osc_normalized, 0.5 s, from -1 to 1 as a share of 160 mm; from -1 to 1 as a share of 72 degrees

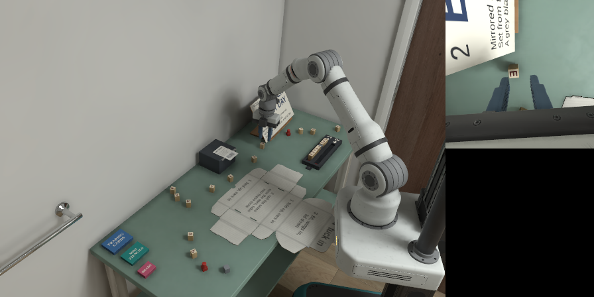R 469 -453 66, -1 1 -100, -96 28 1, 31. Base. Camera 365 1089 1123, 15 -79 -59, -98 -19 1

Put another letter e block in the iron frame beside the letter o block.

[0.054, -0.008, -0.035, 0.001, 0.002, 0.007, 0.44, 0.000, 0.000, 0.000]
